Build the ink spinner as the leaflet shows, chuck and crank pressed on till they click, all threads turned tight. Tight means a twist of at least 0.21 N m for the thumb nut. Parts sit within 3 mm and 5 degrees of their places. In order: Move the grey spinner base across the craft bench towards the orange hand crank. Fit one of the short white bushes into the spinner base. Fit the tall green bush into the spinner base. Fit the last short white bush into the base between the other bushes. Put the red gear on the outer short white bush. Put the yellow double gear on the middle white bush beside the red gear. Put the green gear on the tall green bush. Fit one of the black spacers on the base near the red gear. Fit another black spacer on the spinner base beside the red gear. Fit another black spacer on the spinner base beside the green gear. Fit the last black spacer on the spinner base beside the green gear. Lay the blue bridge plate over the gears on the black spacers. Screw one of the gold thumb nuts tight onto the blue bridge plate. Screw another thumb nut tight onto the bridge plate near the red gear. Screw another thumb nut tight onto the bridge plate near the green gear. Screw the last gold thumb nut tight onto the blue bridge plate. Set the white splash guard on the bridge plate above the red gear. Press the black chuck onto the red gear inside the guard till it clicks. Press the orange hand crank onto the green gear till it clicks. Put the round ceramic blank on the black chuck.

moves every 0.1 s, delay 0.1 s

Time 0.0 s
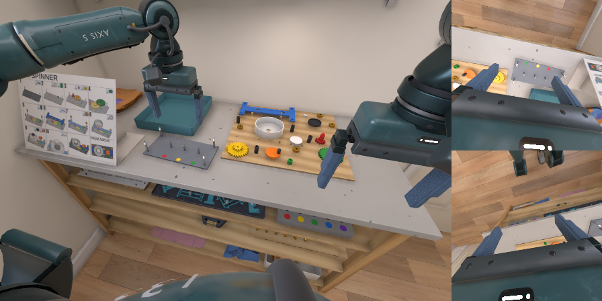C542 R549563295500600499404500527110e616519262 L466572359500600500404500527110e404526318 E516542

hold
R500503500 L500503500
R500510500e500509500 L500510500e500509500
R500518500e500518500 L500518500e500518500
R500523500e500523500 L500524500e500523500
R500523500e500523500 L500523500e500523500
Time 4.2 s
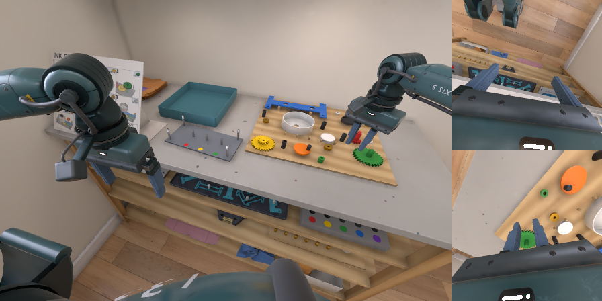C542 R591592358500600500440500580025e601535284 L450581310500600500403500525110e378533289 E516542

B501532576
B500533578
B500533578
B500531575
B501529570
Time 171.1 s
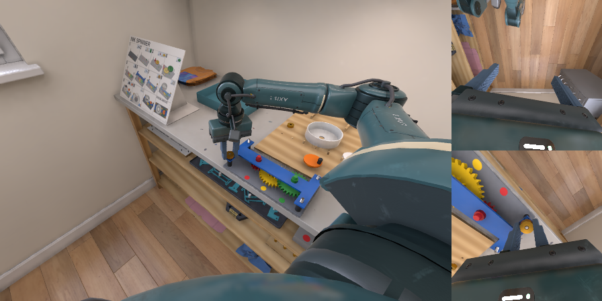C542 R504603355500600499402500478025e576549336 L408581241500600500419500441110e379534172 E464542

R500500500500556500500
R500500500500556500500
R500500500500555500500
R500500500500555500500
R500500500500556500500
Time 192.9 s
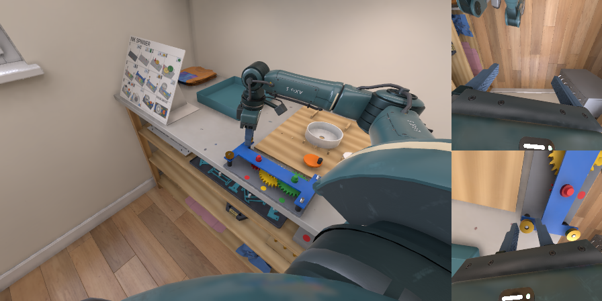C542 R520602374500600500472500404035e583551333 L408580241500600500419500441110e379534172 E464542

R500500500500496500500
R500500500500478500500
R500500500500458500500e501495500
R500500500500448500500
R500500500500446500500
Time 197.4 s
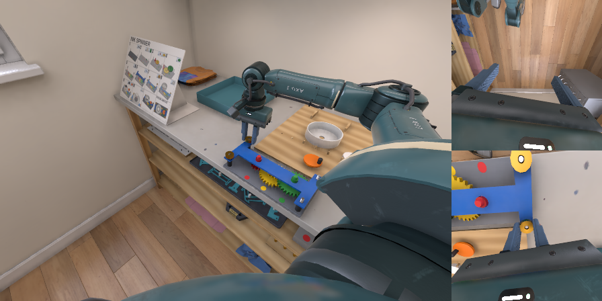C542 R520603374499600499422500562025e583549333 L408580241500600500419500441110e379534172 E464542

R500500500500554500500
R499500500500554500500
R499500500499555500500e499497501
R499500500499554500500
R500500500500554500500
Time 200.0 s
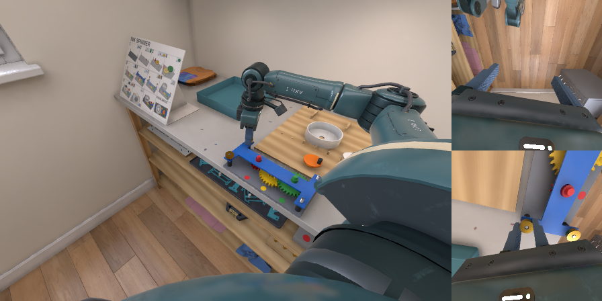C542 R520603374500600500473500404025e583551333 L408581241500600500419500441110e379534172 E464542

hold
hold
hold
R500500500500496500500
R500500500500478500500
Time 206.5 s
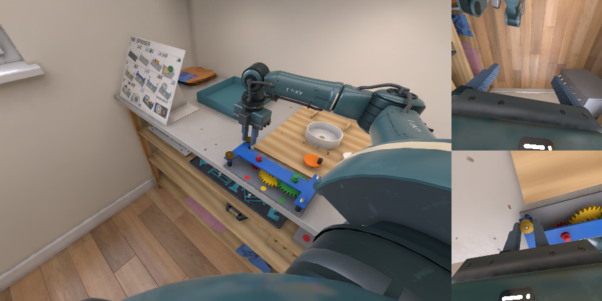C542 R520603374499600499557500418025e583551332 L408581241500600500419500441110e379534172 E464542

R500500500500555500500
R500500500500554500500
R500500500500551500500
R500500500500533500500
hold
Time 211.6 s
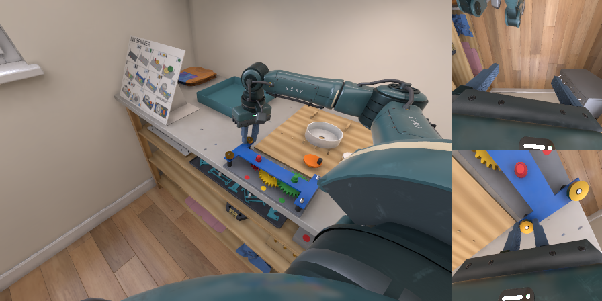C542 R520603374500600499405499470025e583549333 L408581241500600500419500441110e379534172 E464542

R500500500500553500500
R500500500500553500500
R500500500500553500500
R500500500500553500500
R500500500500553500500
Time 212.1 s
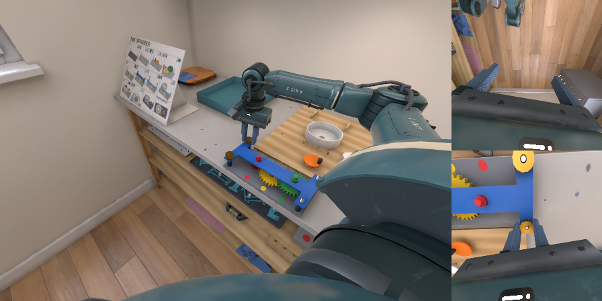C542 R520603374499600499420500560025e583550333 L408581241500600500419500441110e379534172 E464542

R500500500500553500500
R500500500500553499500e499498501
R500500500500553499500
R500500500500553500500
R500500500499553500500
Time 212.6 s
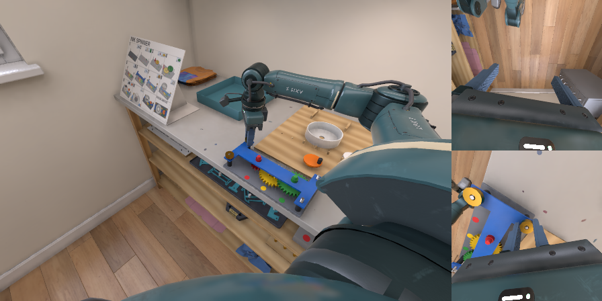C542 R520603374499600500502500600025e583549333 L408580241500600500419500441110e379534172 E464542

R500500500499553500500
R500500500500553500500
R500500500500553500500
R500500500499553500500
R500500500499553500500
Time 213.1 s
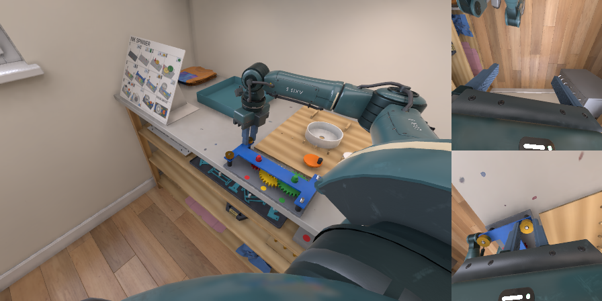C542 R520603374500600500588501548025e583551333 L408580241500600500419500441110e379534172 E464542

R500500500500553500500e499497501
R500500500500553500500
R500500500500553500500
R500500500500548500500
R500500500500540500500
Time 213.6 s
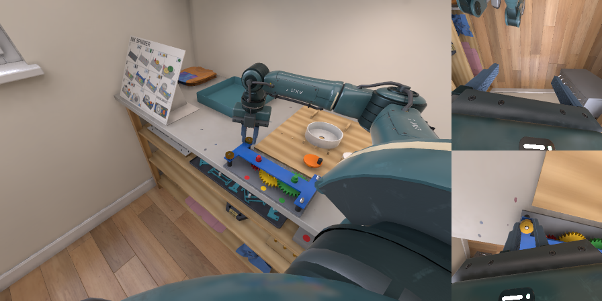C542 R520604374500600499594500465025e583550333 L408581241500600500419500441110e379534172 E464542

R500500500500531500500
R500500500500523500500
R500500500500516500500
R500500500500511500500
R500500500500507500500
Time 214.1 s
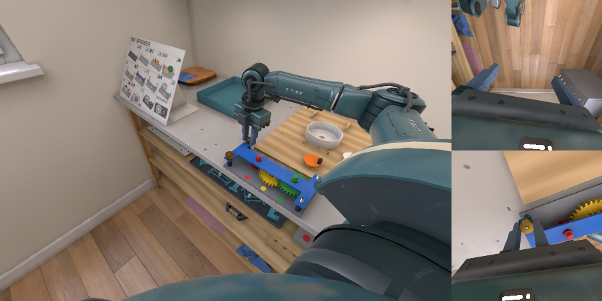C542 R520604374500600500563500423025e583551333 L408581241500600500419500441110e379534172 E464542

hold
hold
R500500500500506500500
R500500500500511500500
R500500500500509500500
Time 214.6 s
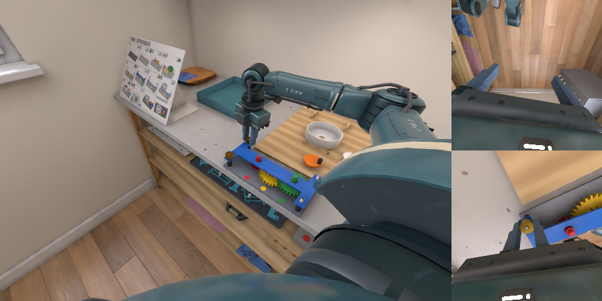C542 R520604374500600500555500417025e583551332 L408581241500600500419500441110e379534172 E464542

hold
hold
R500500500500501500510
R500500500500501500509
hold
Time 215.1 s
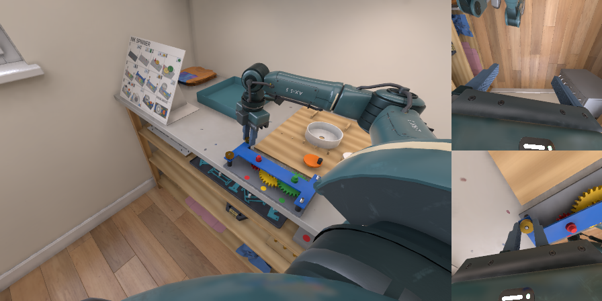C542 R520604374500600500551500414027e583551333 L408581241500600500419500441110e379534172 E464542

hold
hold
hold
R502490501500498500500
R507482502500494500503
R519483505500484499500
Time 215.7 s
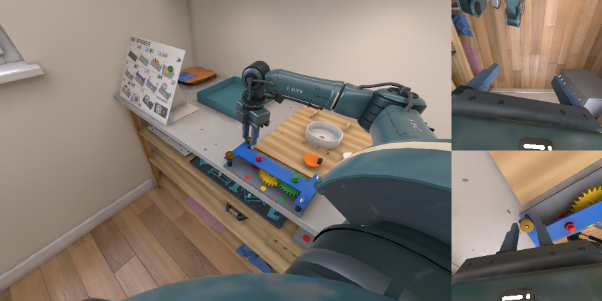C542 R521601374499600500552500415034e583551332 L408581241500600500419500441110e379534172 E464542

R531491507501473498500
R537497503501468497500
R537500496501469497500
R529504492500475498500
R519507493500483498500
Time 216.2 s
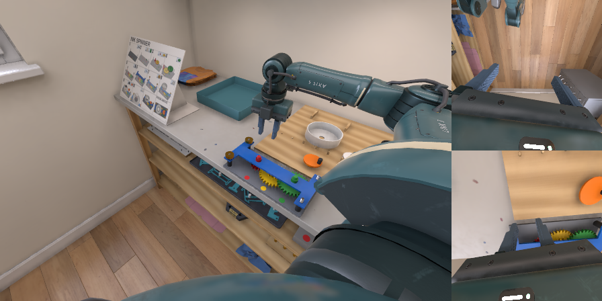C542 R538598374503600502587498451037e594546325 L408581241500600500419500441110e379534172 E464542

R509505496500492499500
R504502499
hold
hold
hold
B495496500
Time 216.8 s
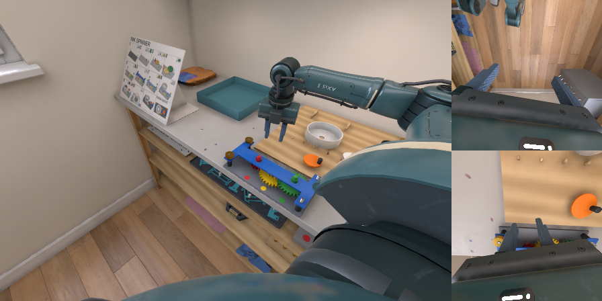C542 R541599373504600502591497458037e596546324 L408581241500600500419500441110e379534172 E464542

B488489500
B479481500
B471475500
R500500500500499500500 B465470500
B462467500
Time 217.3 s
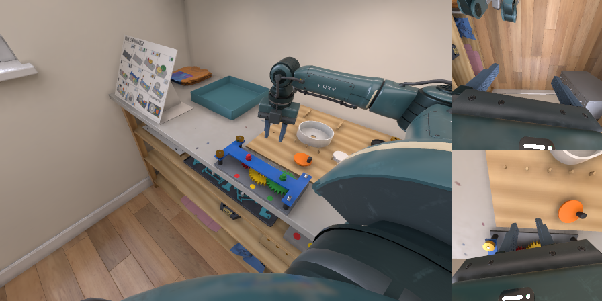C542 R547600370504600502590497457037e602546320 L413581239500600500419500441110e384534170 E464542

B462466500
B463468500
B467471500
B472476500
B480483499
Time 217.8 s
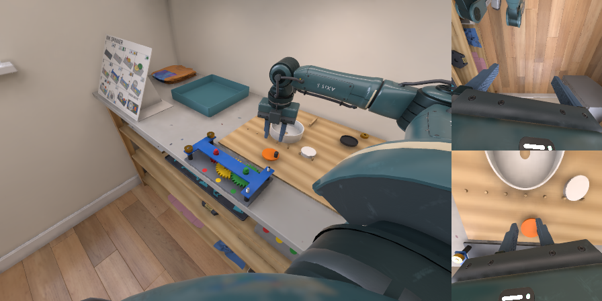C542 R547600375504600502591497458037e601546326 L414581244500600500419500441110e384534175 E464542

B489490499
hold
hold
hold
hold
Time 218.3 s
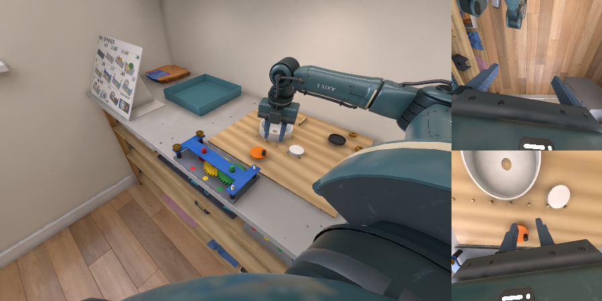C542 R540595371504600502591497458037e595541321 L407576239500600500419500441110e377529171 E464542

hold
hold
hold
R511500503500490499500
R523500506500480498500
R537500509499470497500
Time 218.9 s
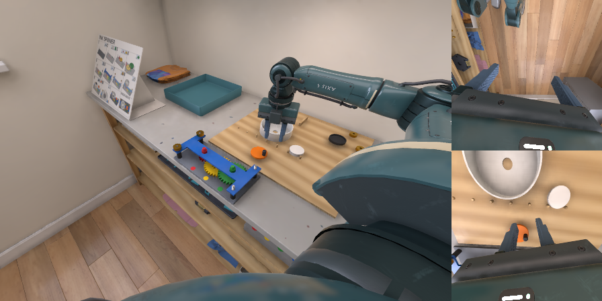C542 R542594371504600502593497462037e596541320 L407576239500600500419500441110e377529171 E464542

R544500511499462496500
R548500512499458495500
R549500513498457495500
R550500513498457494500
R550499513498456494500
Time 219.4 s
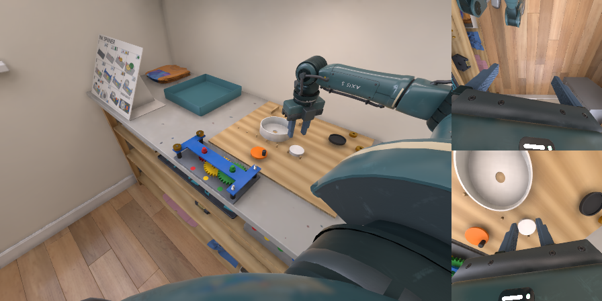C542 R564595376509599505596490527037e603537313 L407576239500600500419500441110e377529171 E464542

R550500512497456494500
R549500512496457494500
R549500512495457493500
R549499513495457492500
R549499513495457492500
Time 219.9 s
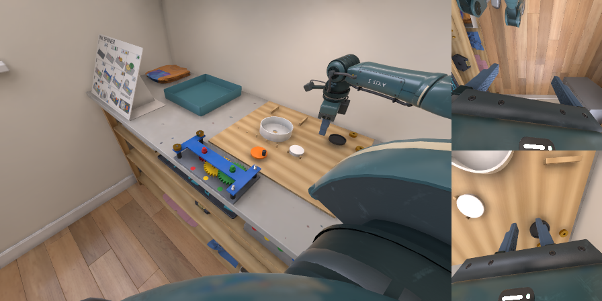C542 R590595383514599508548486587037e606534308 L407576239500600500419500441110e377529171 E464542

R549500513495457493500
R548500512494457493500
R547500512494459492500
R539500510494465493500
R530500507495474494500
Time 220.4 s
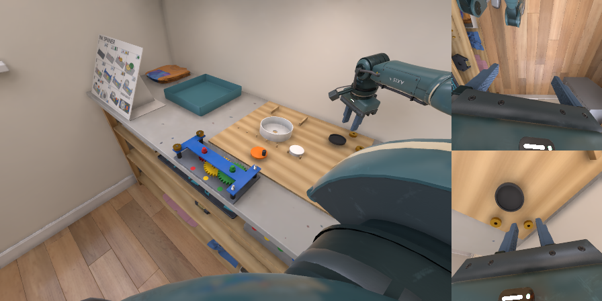C542 R615594390520597512473494596037e606534309 L407576239500600500419500441110e377529171 E464542

R516500504498485496500
hold
hold
hold
hold
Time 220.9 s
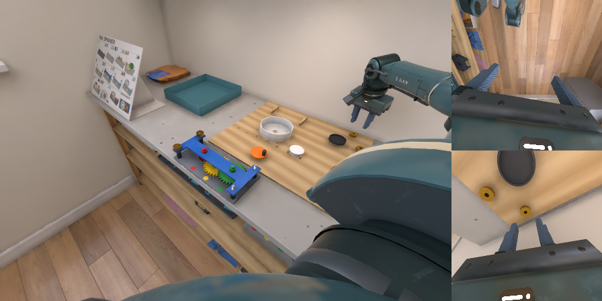C542 R624594392522597513450500587037e605535310 L407576239500600500419500441110e377529171 E464542

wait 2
R500503501499495501500
R500507501497490502500
R499510500497485502500
R499511500497482503500
R500512500497481503500
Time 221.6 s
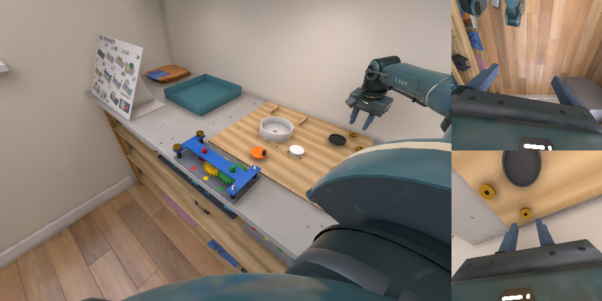C542 R623597392518598513437501578037e605536311 L407576239500600500419500441110e377529171 E464542

R500513500497481503500
R500512501498482502500
R500512500499483502500
R500514500499488502500
R500515500499494501500
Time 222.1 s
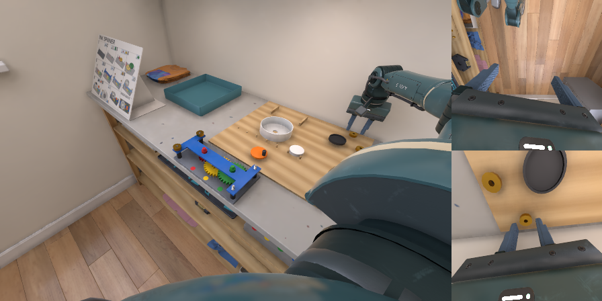C542 R623603392509599514417500555037e604537312 L407576239500600500419500441110e377529171 E464542

R500510500
R500504500
hold
R500500500500500500477
hold
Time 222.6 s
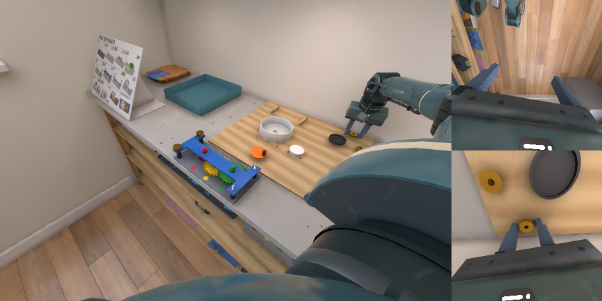C542 R624607392508599513414500551035e603538313 L407576239500600500419500441110e377529171 E464542

hold
R500499500
hold
hold
R500500500
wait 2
R498486499
R494471497
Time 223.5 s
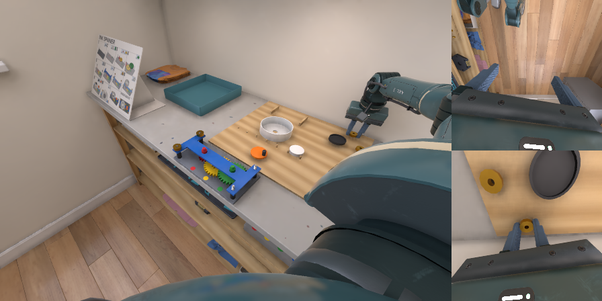C542 R624607392508599513414500551025e603538313 L407576239500600500419500441110e377529171 E464542

R482463489
R467465480500502500500e519483473
R455475473e518486471
R447487469500502501500
R445497467499502501500
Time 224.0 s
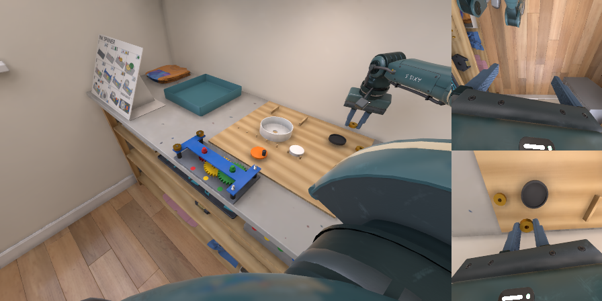C542 R611592385509599514415500552025e610531303 L407576239500600500419500441110e377529171 E464542

R444500467499503501500
R444500467499503501500
R444500467500502501500
R444501467500502501500e500502500
R444501467499503501500
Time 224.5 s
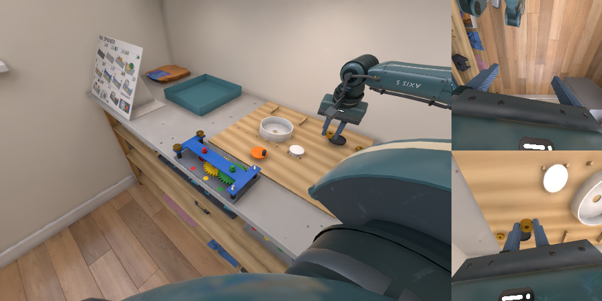C542 R585595372509599513418500557025e615531299 L408581245500600500418500442110e377534177 E464542

R444501468
R444500468499502500500
R444501467500502500500
R444501467500503501500
R445500468
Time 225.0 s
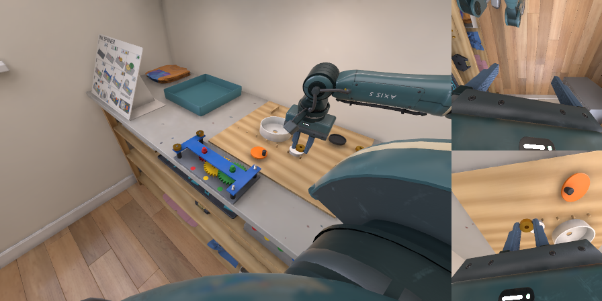C542 R553591350510599512419500559025e610530302 L407576239500600500419500441110e377529171 E464542

R445500468499502500500
R445500468499503500500
R445500468e456525542
R446500468500502500500
R448500469500502500500
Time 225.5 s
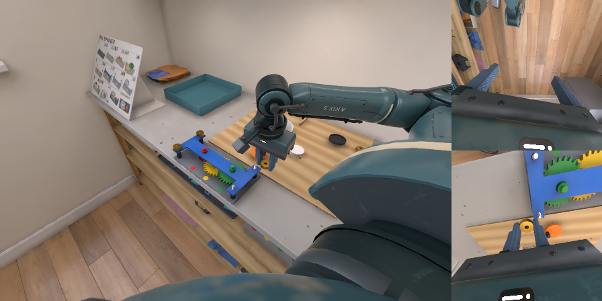C542 R522591332510599512422501563025e588544326 L407576239500600500419500441110e377529171 E464542

R457504474500503501500
R469506482e463509516
R484505491e481500508
R494502497e494495503
hold
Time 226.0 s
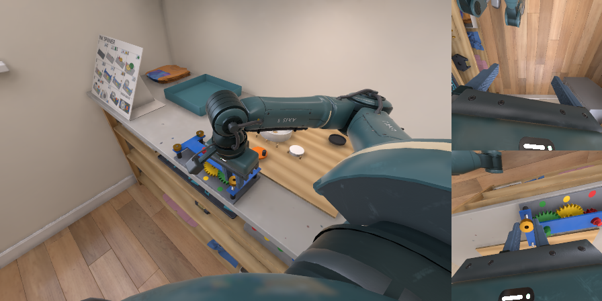C542 R508597327510599512425500566025e574554338 L408581245500600500418500442110e377534177 E464542

hold
hold
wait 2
R501501500
R501503500499500500500
R500505499
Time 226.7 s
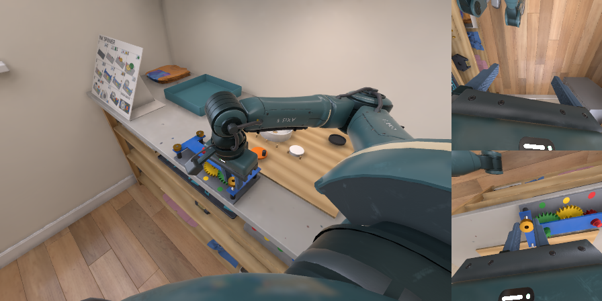C542 R508598327510599511425500566025e574554338 L408581245500600500418500442110e377534177 E464542

R500506500
R500505500
R500505500
R500505500
R500505500
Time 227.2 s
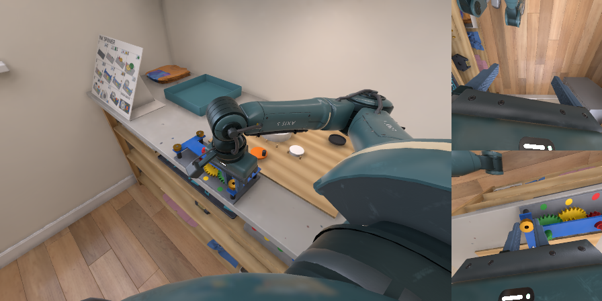C542 R508601327510599510425501566025e575555338 L408581245500600500418500442110e377534177 E464542

R500505500
R500505500
R500504499
R500500500
hold
hold
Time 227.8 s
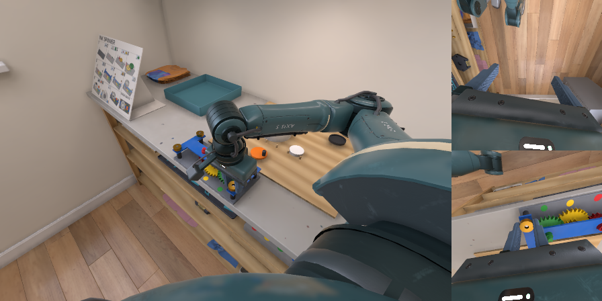C542 R508602327510599510425500566025e575555338 L408581245500600500418500442110e377534177 E464542

hold
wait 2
R500500499500521500500
R500500499499543500500
R500500499499553500500
R500500499500553500500
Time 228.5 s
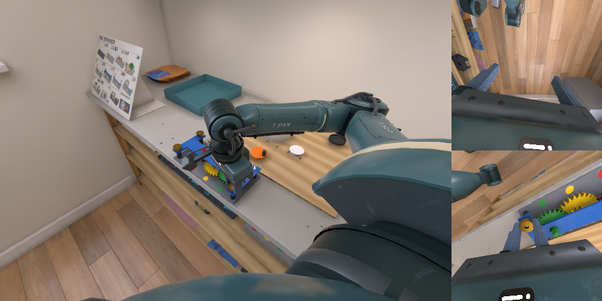C542 R508602327513599506456501590025e574556338 L408581245500600500418500442110e377534177 E464542

R499500499500553500500
R499500499500554500500
R499500500500554500500
R499500500500554500500e508498497
R499500500500553500500
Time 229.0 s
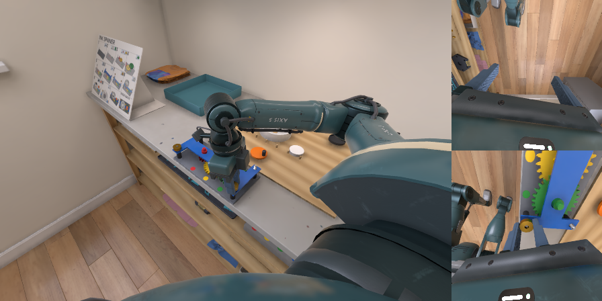C542 R508602327513599492548501587025e574558338 L408581245500600500418500442110e377534177 E464542

R499500500500553500500
R499500500500553500500
R499500500500554500500
R499500501500554500500
R499500501500554500500
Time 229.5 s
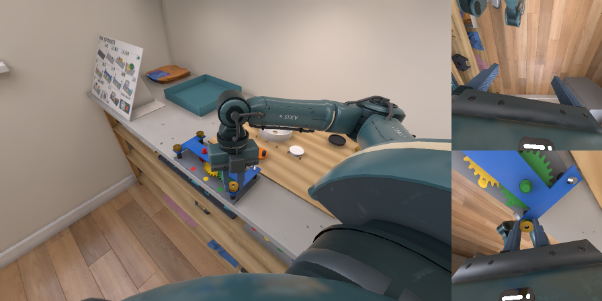C542 R507602326501599485600500510025e580557335 L408581245500600500418500442110e377534177 E464542

R499500501500553500500
R500500501500553500500e514493493
R500500501500554500500
R500500501500550499500
R500500501500532500500
